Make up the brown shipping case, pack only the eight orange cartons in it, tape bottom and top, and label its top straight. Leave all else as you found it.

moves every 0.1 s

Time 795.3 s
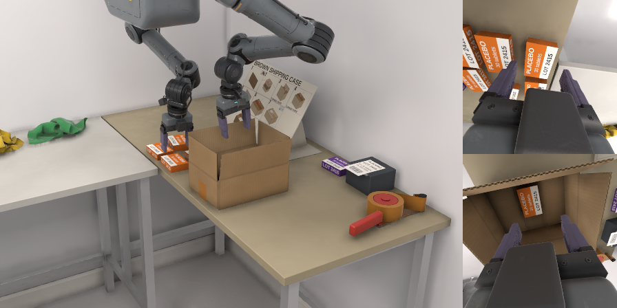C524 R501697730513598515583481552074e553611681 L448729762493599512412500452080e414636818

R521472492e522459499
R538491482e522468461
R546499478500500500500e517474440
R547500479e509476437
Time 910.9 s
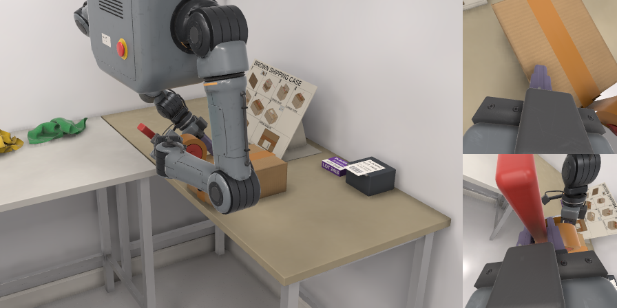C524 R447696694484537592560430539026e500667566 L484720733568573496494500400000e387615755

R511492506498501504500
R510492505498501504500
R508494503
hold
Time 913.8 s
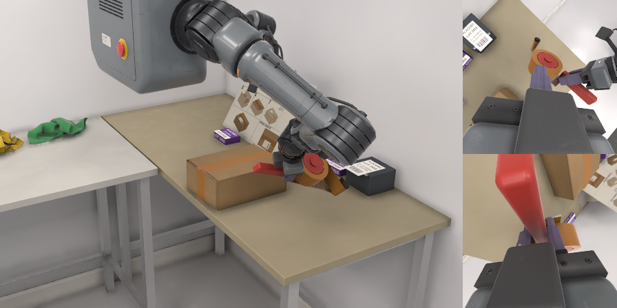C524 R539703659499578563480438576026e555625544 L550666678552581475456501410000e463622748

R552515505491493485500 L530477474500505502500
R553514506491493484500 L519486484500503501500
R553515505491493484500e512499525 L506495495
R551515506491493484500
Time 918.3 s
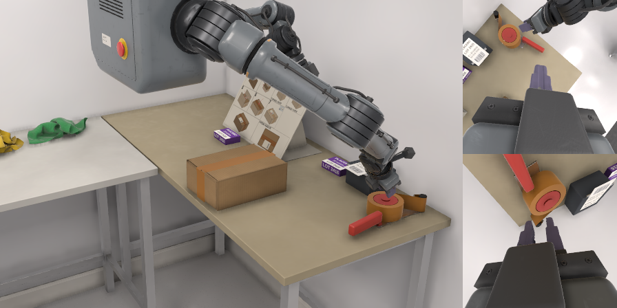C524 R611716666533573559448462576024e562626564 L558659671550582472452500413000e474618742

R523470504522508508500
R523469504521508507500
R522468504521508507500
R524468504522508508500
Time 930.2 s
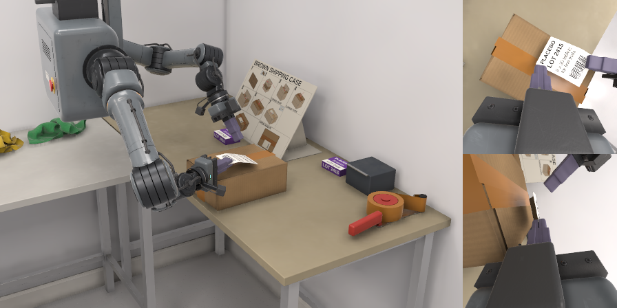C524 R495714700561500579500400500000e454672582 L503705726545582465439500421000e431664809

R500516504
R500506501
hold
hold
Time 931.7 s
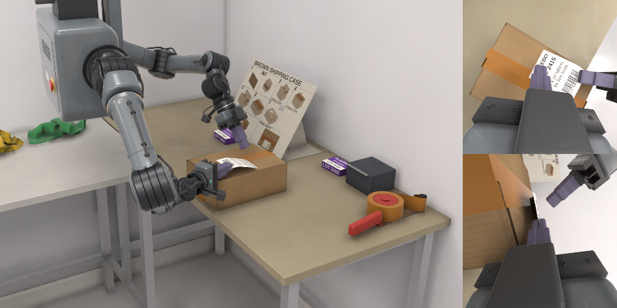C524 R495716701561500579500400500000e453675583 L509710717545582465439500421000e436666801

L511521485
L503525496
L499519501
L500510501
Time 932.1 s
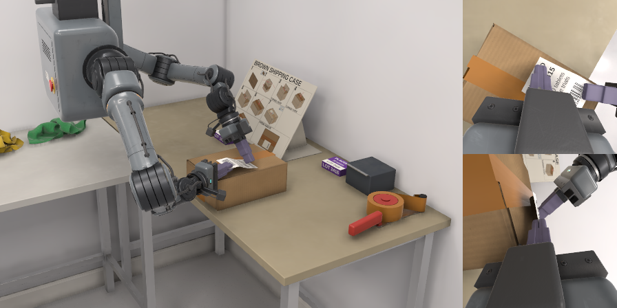C524 R495716701561500579500400500000e453675583 L512720713545582465439500421000e436670797

L501505500
R500500500500500500510 L500505500
hold
L500505501
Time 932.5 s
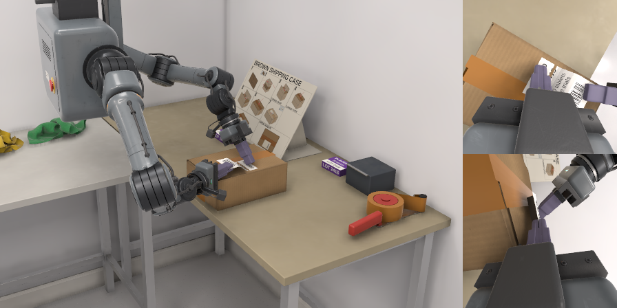C524 R496716701561500579500400500000e453675583 L512720713545582465439500421000e435670797

hold
hold
hold
hold
hold
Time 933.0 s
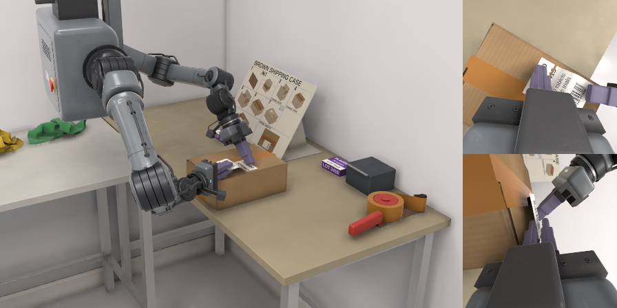C524 R495716701561500579500400500010e453675583 L512720713545582464439500421000e435670797

R499499499
R495499493
R490500487
R488500484
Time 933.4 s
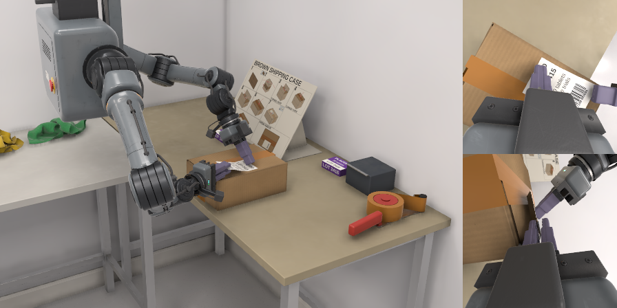C524 R493716698561500579500400500010e452673582 L512720713545582464439500421000e435670797

R488500485
R488500486
R487499484 L499503500
R481490477 L498495499
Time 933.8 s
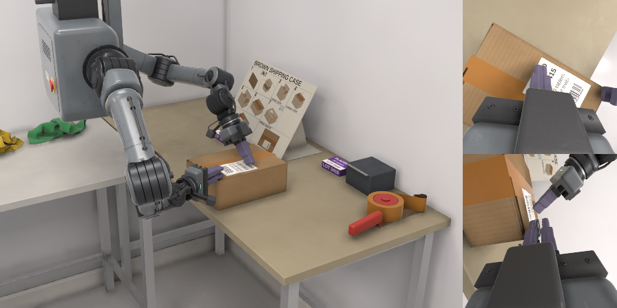C524 R488716691561500579500400500010e451669578 L512720713545582465439500421000e435670797

R475481469 L494487497
R473478465 L484488489e502496500
R475479467500500500540 L475496484
R484487480500500500540 L481505489
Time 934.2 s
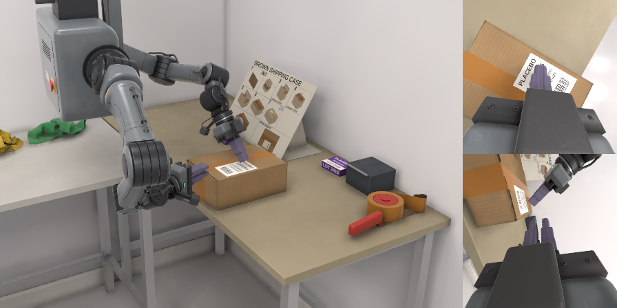C524 R477707676561501579501400501010e452653572 L506717709545582465439500421000e436670797

R495496494501500499540 L492511496
R501500501501500499540 L499510501
R501500501500500500540 L500506500
R500500500500500500540 L500505499
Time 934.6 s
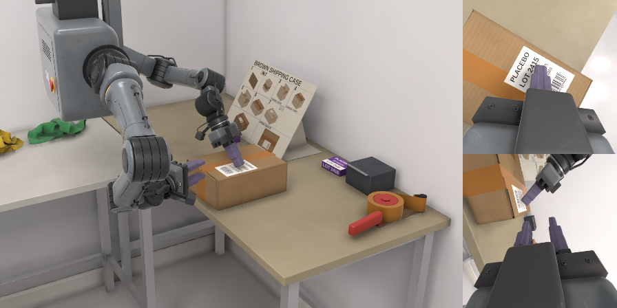C524 R476706675561500579500400500040e452652572 L504720708545582465439500421000e434672797

R499501500500500500540
L498495499
R500500500 L494487496
L483488489
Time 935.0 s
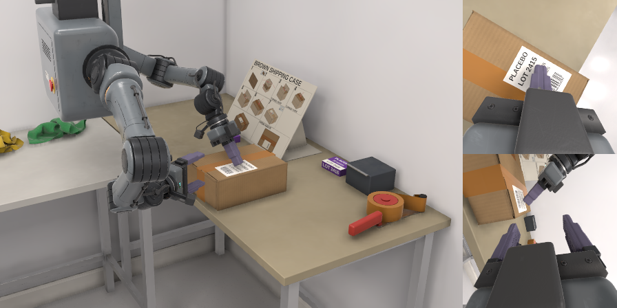C524 R475706675561500579500400500080e452652572 L502718707545582465439500421000e435671796

L474497484
L480506488
L492510495
L499509499
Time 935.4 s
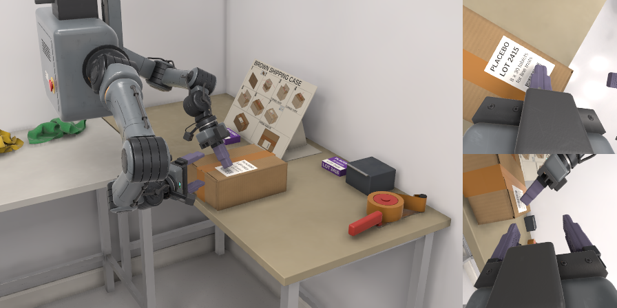C524 R475706675561500579500400500080e452652572 L494719702545582465439500421000e434674795

L501506500
L500505500
hold
L501492501
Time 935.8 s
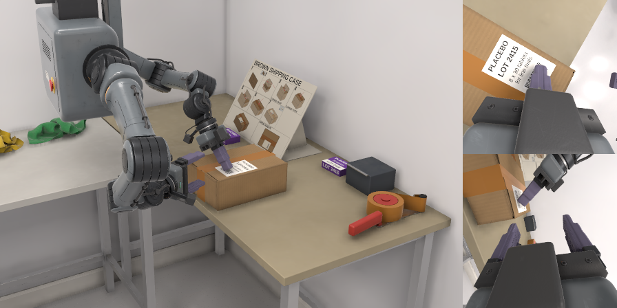C524 R475706675561500579500400500080e452652572 L495720702546582465439500421000e433675795

L500479504500500500540e508487501
L490468513500500500540e508475514
L479464524500500500540e505461529
L474463530500500500540e502449536
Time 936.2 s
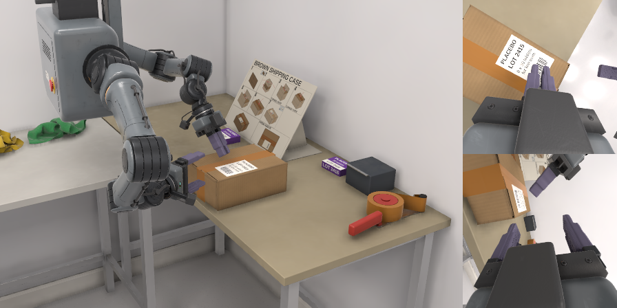C524 R476706675561500579500400500080e452652572 L490708708546582465439500421015e436664801

L473463530500500501540e499441536
L473463529500500501540e493438536
L474466527500500500536e487448531
L483479517e490471517
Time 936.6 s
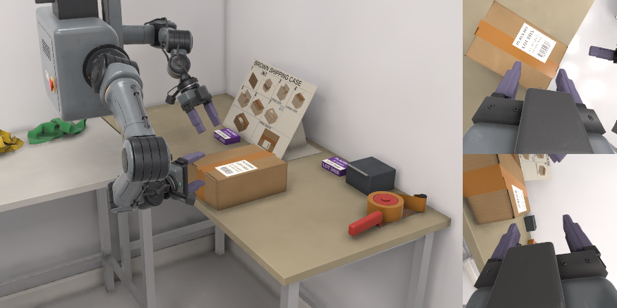C524 R475706675561500579500400500080e452652572 L478692721546581465439500420072e433640817

L494494505501501501500
hold
hold
hold
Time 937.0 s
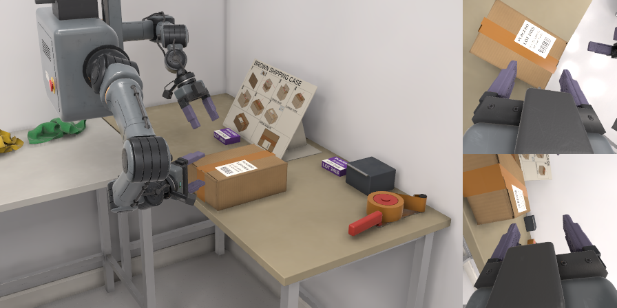C524 R476706675561500579500400500080e452652572 L477690722545582465439500421080e432637818

hold
hold
hold
hold
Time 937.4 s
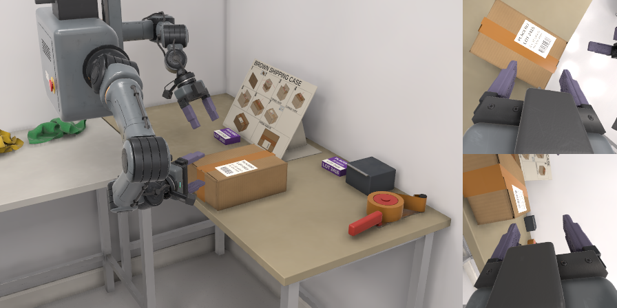C524 R475706675561500579500400500080e452652572 L477690722545582465439500421080e432637818

hold
hold
hold
hold
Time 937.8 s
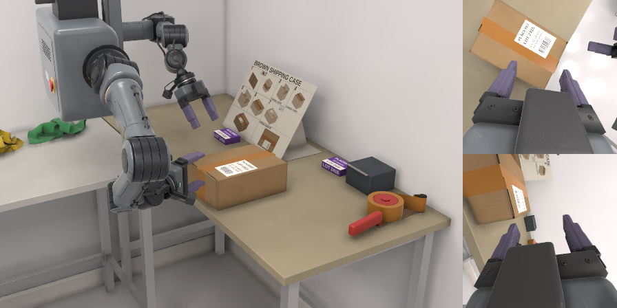C524 R475706675561500579500400500080e452652572 L477690722545582465439500421080e432637818

hold
hold
hold
hold
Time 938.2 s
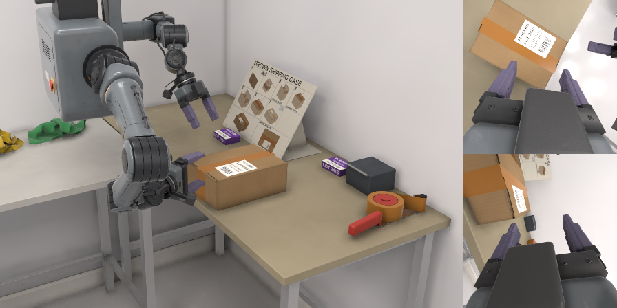C524 R475706675561500579500400500080e452652572 L477690722545582465439500421080e432637818

done
